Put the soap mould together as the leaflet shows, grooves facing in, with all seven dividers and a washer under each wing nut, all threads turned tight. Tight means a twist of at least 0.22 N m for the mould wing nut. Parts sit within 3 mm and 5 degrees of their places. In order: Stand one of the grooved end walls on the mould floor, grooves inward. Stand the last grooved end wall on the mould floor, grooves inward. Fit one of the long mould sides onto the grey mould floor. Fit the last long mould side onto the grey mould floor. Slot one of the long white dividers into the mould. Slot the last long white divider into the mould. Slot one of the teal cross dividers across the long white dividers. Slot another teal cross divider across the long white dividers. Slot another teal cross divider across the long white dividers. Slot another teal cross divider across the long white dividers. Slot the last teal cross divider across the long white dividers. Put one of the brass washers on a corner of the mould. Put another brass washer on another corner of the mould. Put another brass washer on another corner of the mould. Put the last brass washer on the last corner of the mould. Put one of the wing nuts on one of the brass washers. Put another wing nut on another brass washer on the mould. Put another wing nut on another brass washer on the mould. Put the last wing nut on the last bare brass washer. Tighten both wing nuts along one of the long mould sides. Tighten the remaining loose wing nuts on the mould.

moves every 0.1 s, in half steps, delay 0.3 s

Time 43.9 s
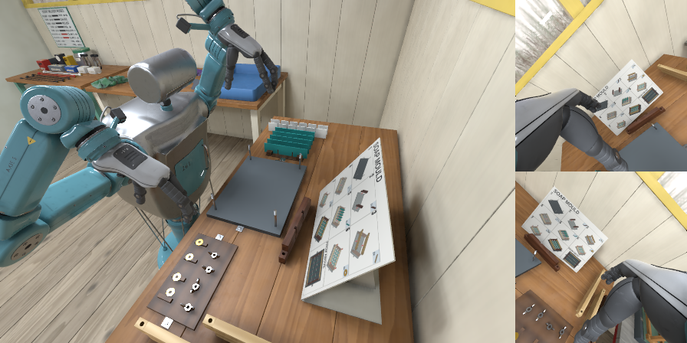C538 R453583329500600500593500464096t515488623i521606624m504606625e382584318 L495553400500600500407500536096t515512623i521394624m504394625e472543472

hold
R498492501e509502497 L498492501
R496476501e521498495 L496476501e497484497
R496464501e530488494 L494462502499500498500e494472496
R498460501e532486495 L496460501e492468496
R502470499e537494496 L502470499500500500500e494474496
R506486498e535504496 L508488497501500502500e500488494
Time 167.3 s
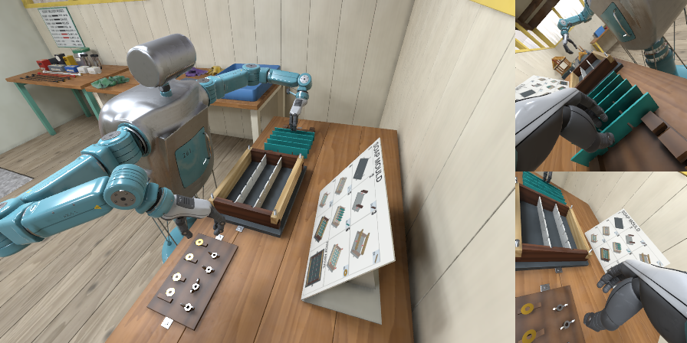C538 R460623344500600500598500522052t515513624i521580625m504580625e368592328 L541651519497600493538508592023t515472624i521434626m504434625e490596567

L500500500
hold
hold
Lt500495500i500505500m500505500
hold
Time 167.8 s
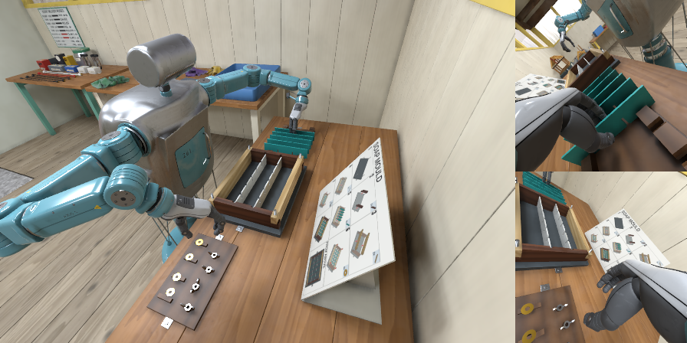C538 R460623344500600500598500522052t515513624i521580625m504580625e368592328 L541655519497600493538508592023t515472624i521434626m504434625e490597567

Lt500495500i500506500m500505500
Lt500496500i500506500m500505500
Lt500496500i500506500m500505500
Lt500496500i500506500m500505500
Lt500496500i500506500m500505500
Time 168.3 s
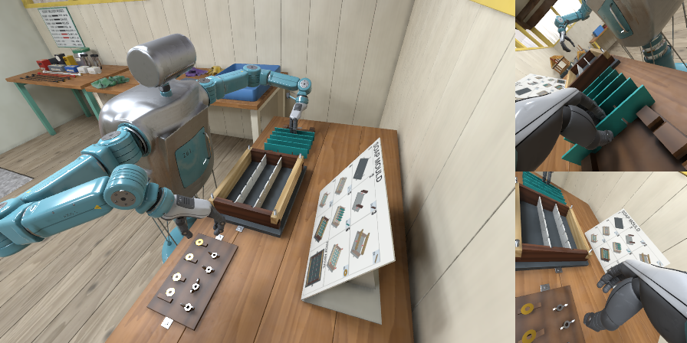C538 R460623344500600500598500522052t515513624i521580625m504580625e368592328 L541655519497600493538508592012t515467624i521440626m504440625e490597567

Lt500496500i500506500m500505500
Lt500495500m500505500
Lt500495498i499504498m501501499
Lt501490496i499507497m501502498
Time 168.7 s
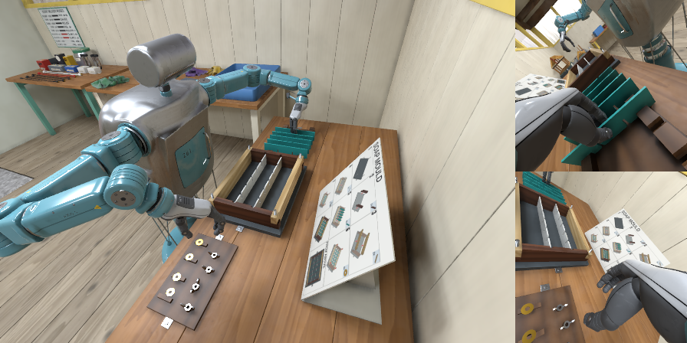C538 R460623344500600500598500522052t515513624i521580625m504580625e368592328 L541655519497600493538508592002t515463625i521447626m504446626e490597567

Lt502485494i499510495m501503497
L500494500
L500482500m500505498
L500460500t501486495
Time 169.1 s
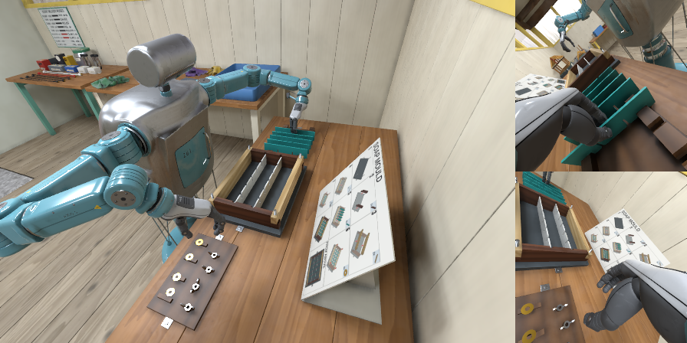C538 R460623344500600500598500522052t515513624i521580625m504580625e368592328 L541655519497600493538508592000t515462624i521448626m504447625e490597567

L500440500e495480504
L499422496e495476504
L497412493e500478500
L491418476e496480501
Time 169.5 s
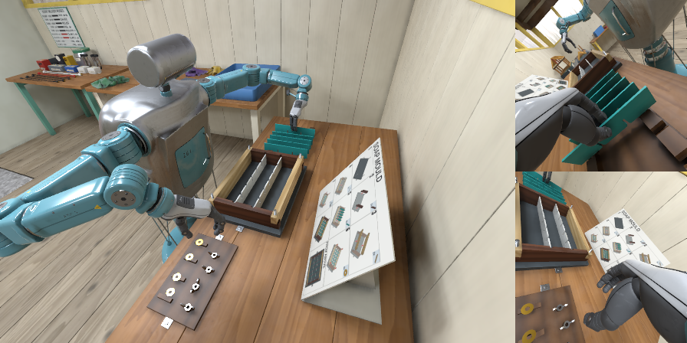C538 R460623344500600500598500522052t515513624i521580625m504580625e368592328 L541647519497600493538508592000t515462624i522448625m504447625e490595567

L478430446
L462454416
L452478396
L449494387
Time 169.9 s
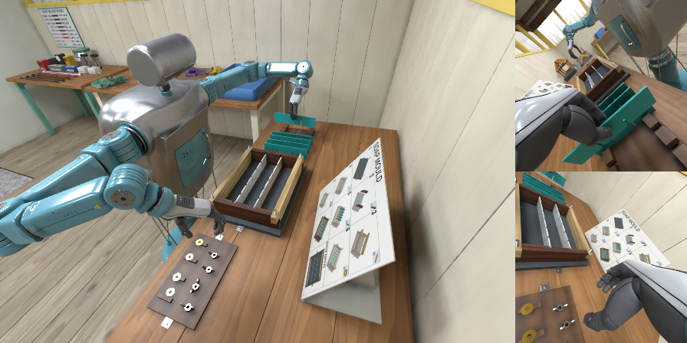C538 R460624344500600500598500522052t515513624i521580625m504580625e368592328 L538631514497600493538508592000t515462624i522448625m504447625e489591568

L446500384
L447502381e526492473
L447502381e533492464
L447500381e540490453
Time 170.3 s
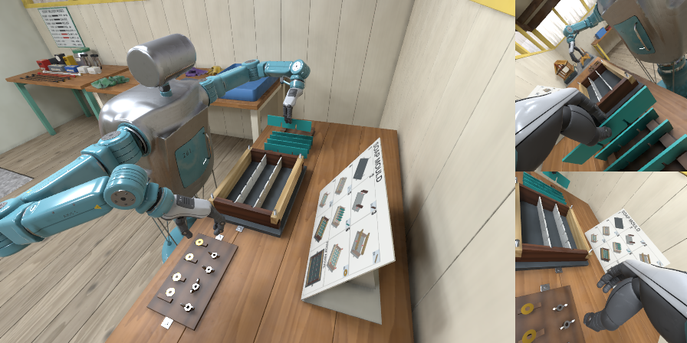C538 R460623344500600500598500522052t515513624i521580625m504580625e368592328 L527628488497600494538507592000t515462624i522448625m504447625e493590565

L447502381e542488446
L447500381e543484437
L445500382e543486428
L445502382e543486420
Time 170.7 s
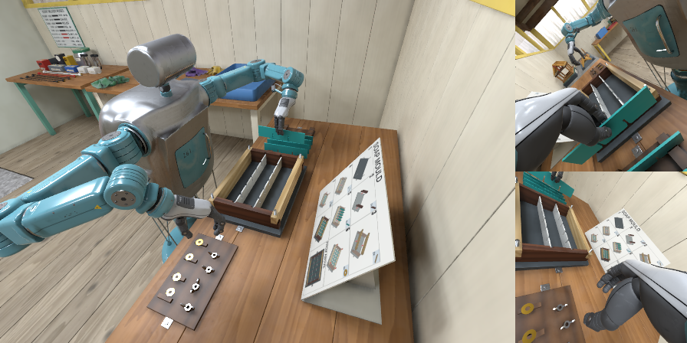C538 R460623344500600500598500522052t515513624i521580625m504580625e368592328 L516628464497600494538507592000t515462624i522448625m504447625e501588555

L447502381e539482411
L447500381e534480402
L447500381e527480396
L447502381e519480386
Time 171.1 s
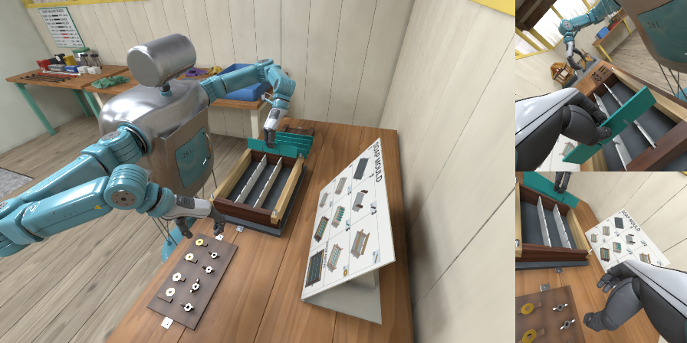C538 R460624344500600500598500522052t515513624i521580625m504580625e368592328 L506628443496600493538507592000t515462624i522448625m504447625e509584538

L449502380e510478383
L450504384
L453506392
L462516416
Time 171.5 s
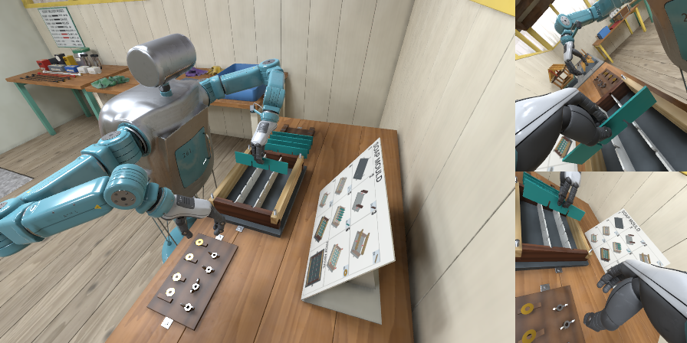C538 R460623344500600500598500522052t515513624i521580625m504580625e368592328 L495628419496600494538507592000t515462624i522448625m504447625e514580514

L478530448
L492530478
L499518492t503486495i499509497e499502492
hold
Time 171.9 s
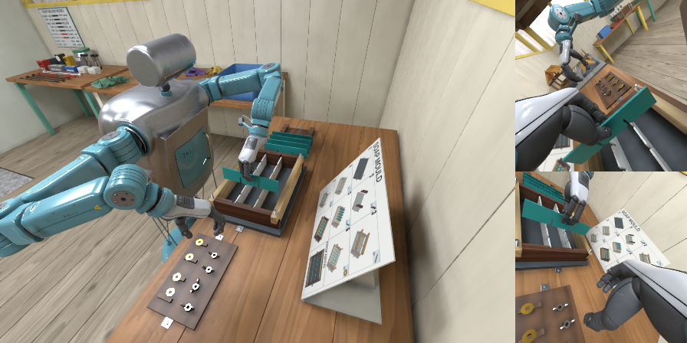C538 R460624344500600500598500522052t515513624i521580625m504580625e368592328 L487631402496600493538507592000t515462624i522448625m504447625e512580497

L500500500
hold
hold
hold
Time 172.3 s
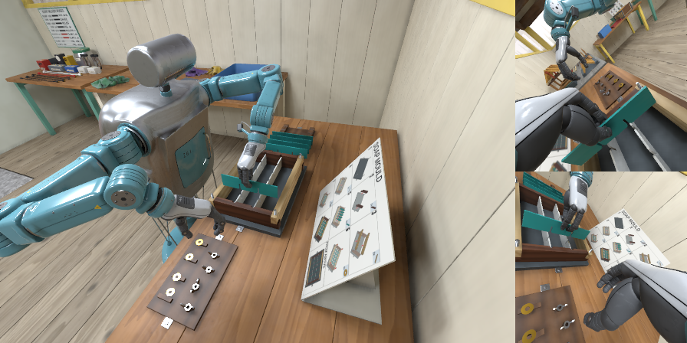C538 R460623344500600500598500522052t515513624i521580625m504580625e368592328 L487634401497600493538508592000t516462624i522448626m504447625e512580496

L501504497501500504500
L500508496505500509500
L499514496
L499514498
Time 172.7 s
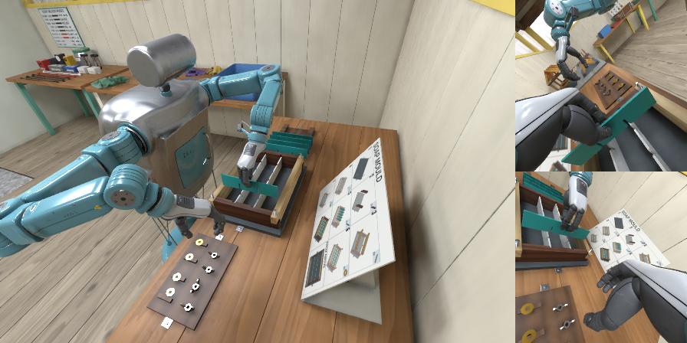C538 R460623344500600500598500522052t515513624i521580625m504580625e368592328 L487634401496600493538508592000t516462624i522448626m504447625e512580495

L502512499
L506506498
L504504499499498496500
L498504501498500494500
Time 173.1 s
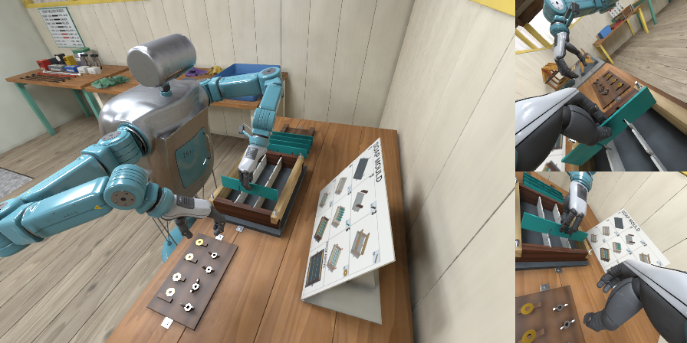C538 R460623344500600500598500522052t515513624i521580625m504580625e368592328 L486637400493600495538507592000t516462624i522448626m504447625e512583494

L496506501497500493500
L496506501
L498504501
hold
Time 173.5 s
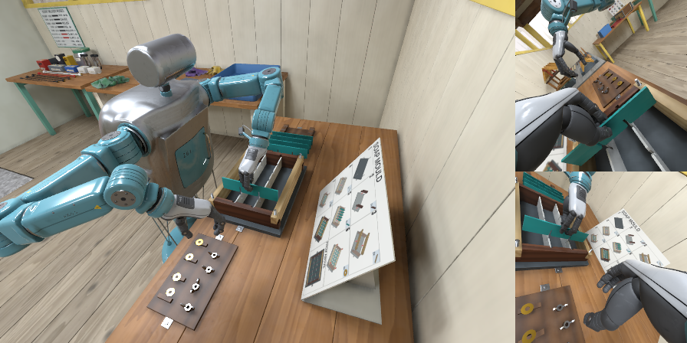C538 R460623344500600500598500522052t515513624i521580625m504580625e368592328 L487638400497600494538507592000t516462624i522448626m504447625e512582494

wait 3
L500506500
L500514500
L500522500
L500526500
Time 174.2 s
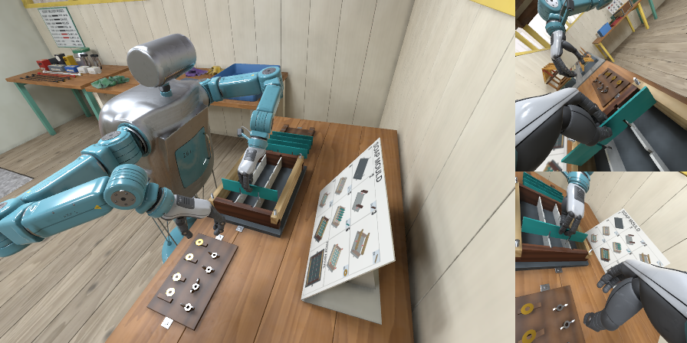C538 R460623344500600500598500522052t515513624i521580625m504580625e368592328 L486638400497600494538507592000t516462624i522448626m504447625e512582494

L500532500
L500536500e500514496
L500536500e500512496
L500532500e500514496
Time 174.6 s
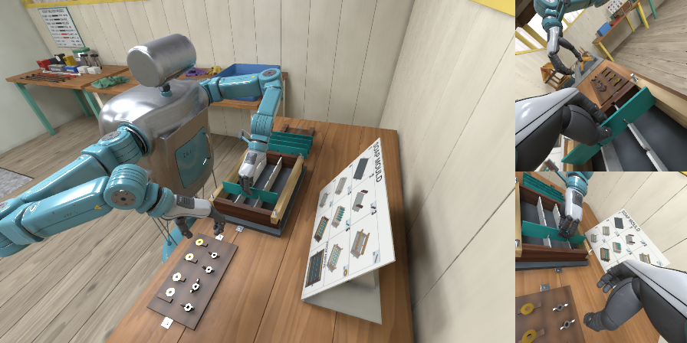C538 R460623344500600500598500522052t515513624i521580625m504580625e368592328 L486643400497600494538507592000t516462624i522448626m504447625e513585494

L500526500e500510500
L500518500
L500510500
hold
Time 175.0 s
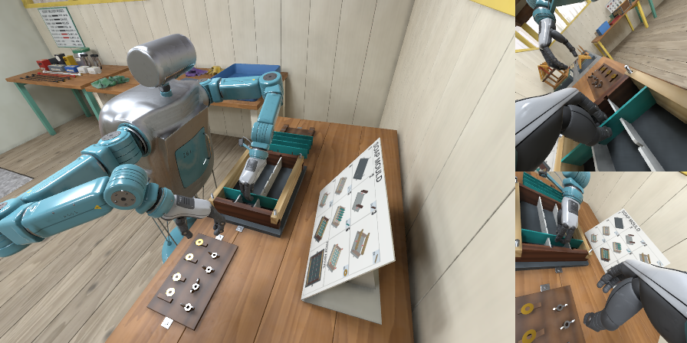C538 R460623344500600500598500522052t515513624i521580625m504580625e368592328 L486650400497600494538507592000t516462624i522448626m504447625e513588493

L500504500500500500500
hold
hold
L501502502t501489496i498507497m500503498
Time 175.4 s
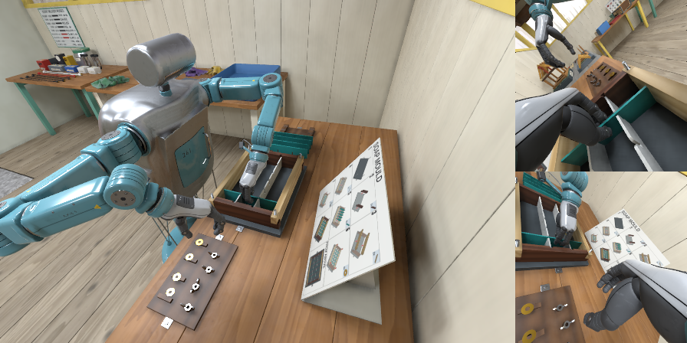C538 R460623344500600500598500522052t515513624i521580625m504580625e368592328 L486652400497600493538507592000t516462624i522448626m504447625e513588493

Lt500496499i499503499m500501499
Lt500501500i500499500m500499500
L502500499t500501500i501499500m500499500
Lt500502500i501498500m500498500
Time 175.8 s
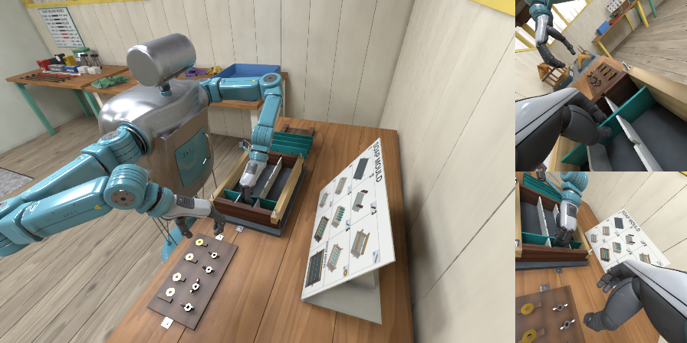C538 R460623344500600500598500522052t515513624i521580625m504580625e368592328 L486652400497600493538508592000t516462624i521447626m504447625e513588493

Lt500502500i500498500m500497500
Lt500506500i500493500m500493500
Lt500507500i500491500m500492500
Lt500504500i499492499
Li499496500
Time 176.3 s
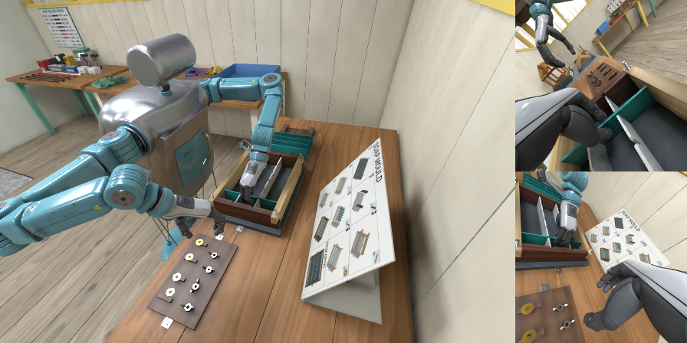C538 R460623344500600500598500522052t515513624i521580625m504580625e368592328 L487652400497600493538507592005t515465624i522445626m504444625e513588493

L500494500t500502500i499497500m500497500
L500478500i500497500m500497500
L501454504
L504430509
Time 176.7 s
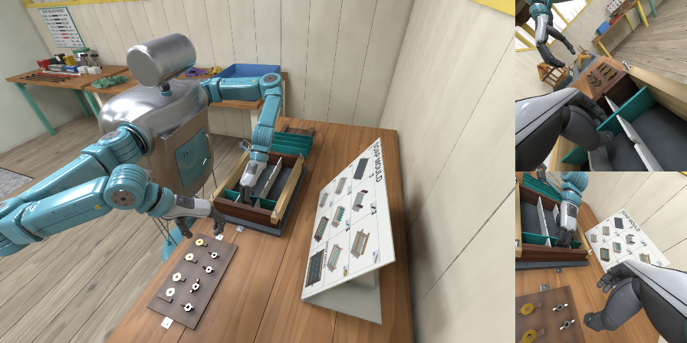C538 R460623344500600500598500522052t515513624i521580625m504580625e368592328 L487652400497600493538507592018t515470624i521437625m504437625e513588493

L509424524
L525436555e506470562
L541458585e508484589
L548480604e505502611
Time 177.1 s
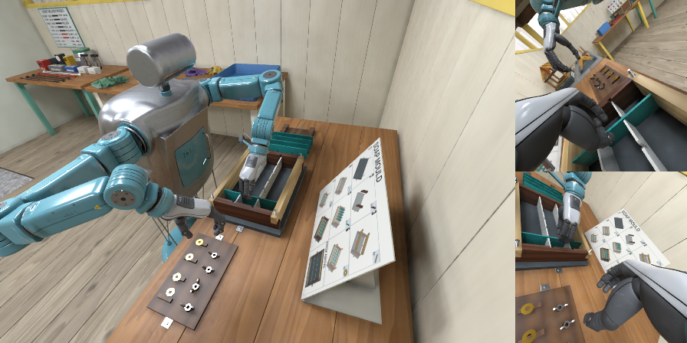C538 R460623344500600500598500522052t515513624i521580625m504580625e368592328 L487639402497600493538507592023t515472624i521434625m504434625e513583497

L550496611500500500500e499516616
L551502613e490522617
L553502613e482522611
L553502613e474520606
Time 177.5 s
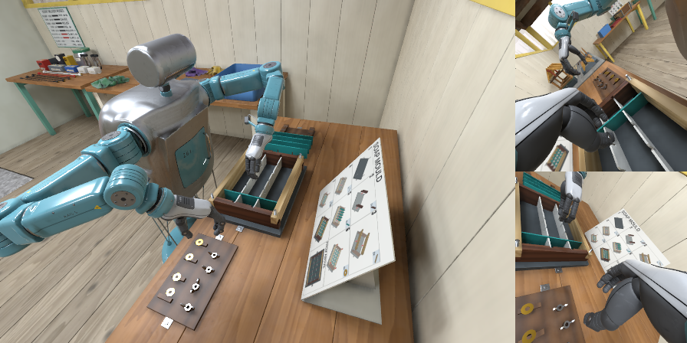C538 R460623344500600500598500522052t515513624i521580625m504580625e368592328 L495633419497600493537508592023t515472624i521434625m504434625e514582518

L551502613e466520603
L552502615e461520594
L554504614501500502500e457518585
L554504614e454512577
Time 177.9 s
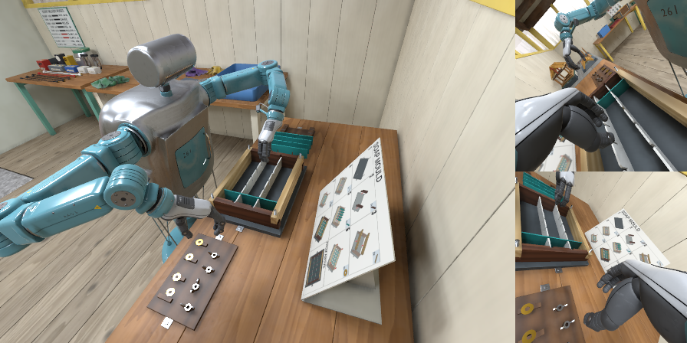C538 R460623344500600500598500522052t515513624i521580625m504580625e368592328 L506633442497600492537508592023t515472624i521434625m504434625e509586540

L554502614
L553502613
L553502613500502500500
L554502614
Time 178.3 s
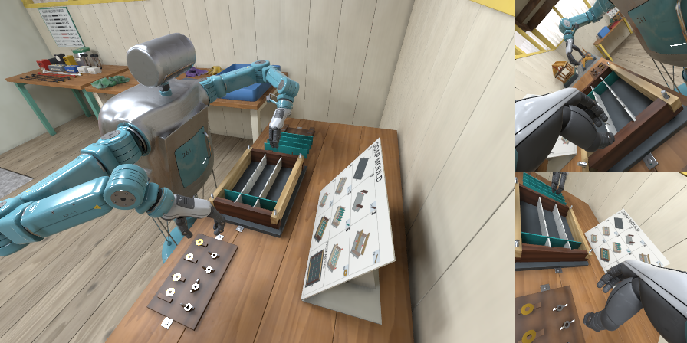C538 R460624344500600500598500522052t515513624i521580625m504580625e368592328 L517633466497600492537509592023t515472624i521434625m504434625e499589557

L554502614
L553504613
L547516602
L537542580
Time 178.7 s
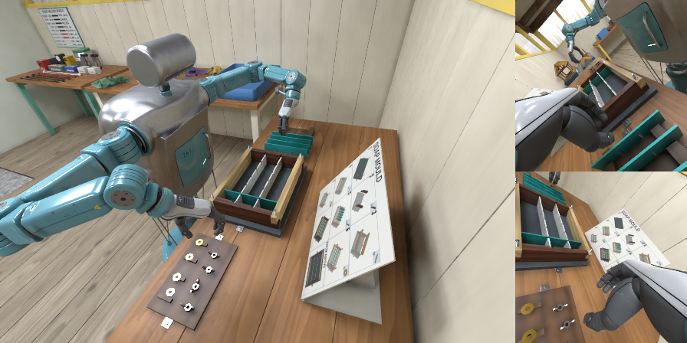C538 R460623344500600500598500522052t515513624i521580625m504580625e368592328 L528633489497600491538510592023t515472624i521434625m504434625e492592565

L524560553e497506503
L514558527
L505540509
L500522500
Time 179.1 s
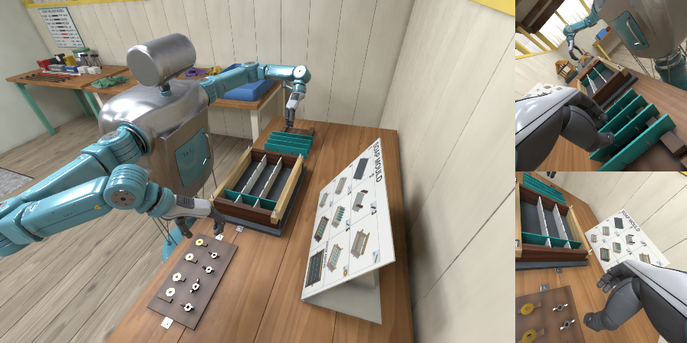C538 R460623344500600500598500522052t515513624i521580625m504580625e368592328 L536639508496600491538510592023t515472624i521434625m504434625e489594568

L500508500
hold
hold
hold
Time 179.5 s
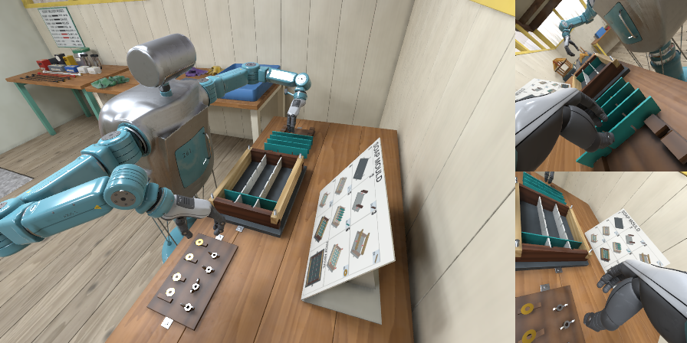C538 R460623344500600500598500522052t515513624i521580625m504580625e368592328 L537646510496600492538509592023t515472624i521434625m504434625e490594567

L499516498
L499534498
L499544498
L500542500
L500526500
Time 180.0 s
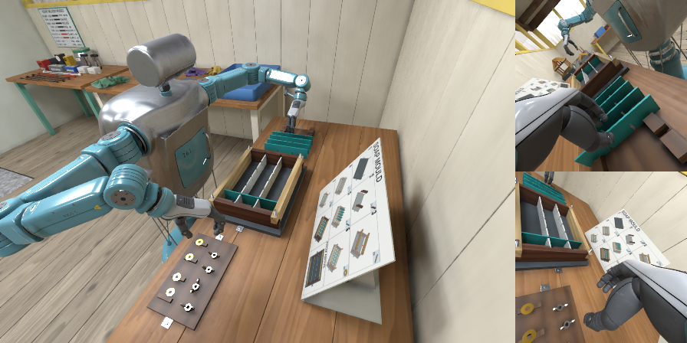C538 R460623344500600500598500522052t515513624i521580625m504580625e368592328 L537649510497600492538509592023t515472624i521434625m504434625e490595567

L500510500
hold
hold
Lt500497500i500502500m500502500
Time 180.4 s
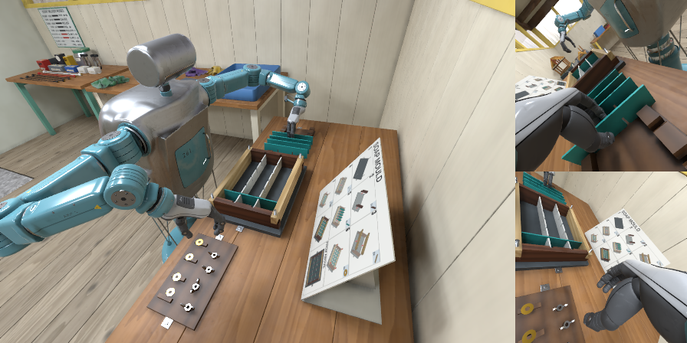C538 R460623344500600500598500522052t515513624i521580625m504580625e368592328 L537655510497600492538509592023t515472624i521434625m504434625e490597567

Lt500495500i500505500m500505500
hold
Lt500496500i500505500m500505500
Lt500496500i500505500m500505500
Lt500496500i500505500m500505500
Lt500496500i500505500m500505500
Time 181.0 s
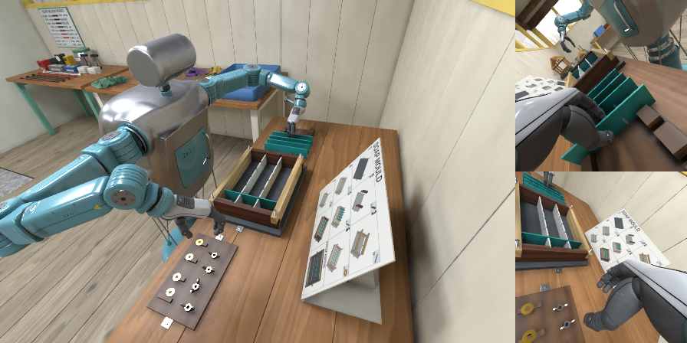C538 R460623344500600500598500522052t515513624i521580625m504580625e368592328 L537655510497600492538509592013t515467624i521439625m504439625e490597567

Lt500496500i500505500m500505500
Lt499496500i500505500m500505500
Lt500499500m500502500
Lt500495498i499503498m500501499
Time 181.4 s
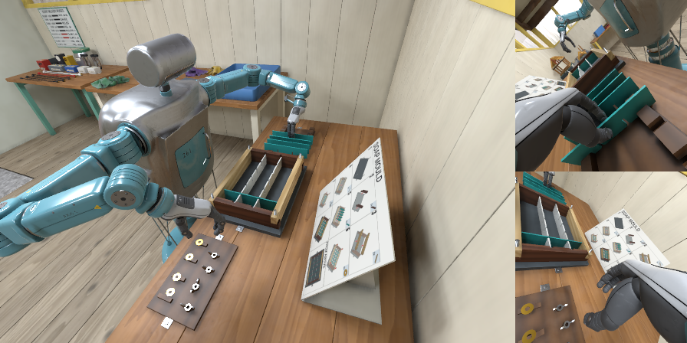C538 R460623344500600500598500522052t515513624i521580625m504580625e368592328 L537655510497600492538509592004t516463624i521444626m504444625e490597567

Lt501489496i499506497m500502498
L500498500t501485494i499507496m500504497
L500488500
L500474500i499509497m501505498
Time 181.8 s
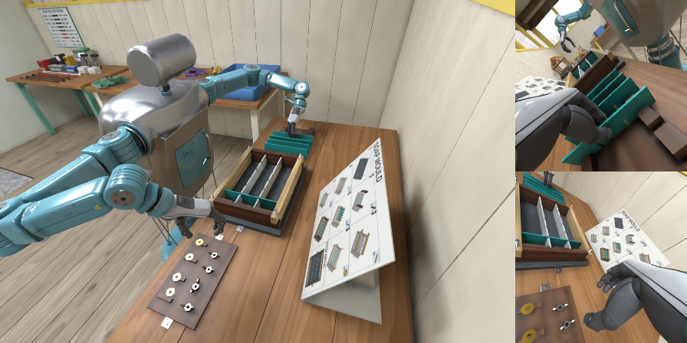C538 R460623344500600500598500522052t515513624i521580625m504580625e368592328 L537655510497600492538509592001t515462624i521447625m504446625e490597567

L500454500
L500436500
L499422498
L497418493
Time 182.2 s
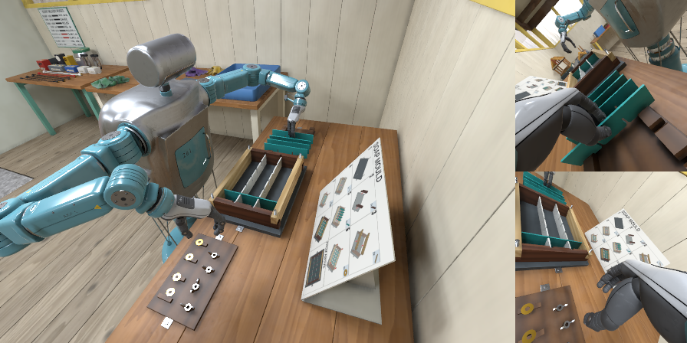C538 R460623344500600500598500522052t515513624i521580625m504580625e368592328 L537651510497600492538509592000t515460624i521446625m504446625e490596567

L487422471500500500500
L476432447e503478497
L463458420
L454482400500500500500
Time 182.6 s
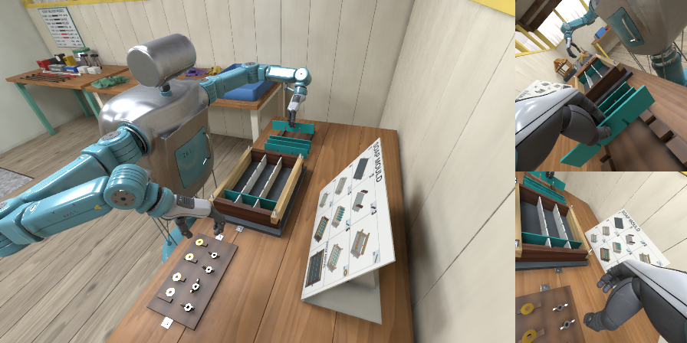C538 R460623344500600500598500522052t515513624i521580625m504580625e368592328 L537636509497600492538509592000t515461624i520447625m505447625e490592567

L448498391
L448500389
L450500389e535492461
L450500389e539486451
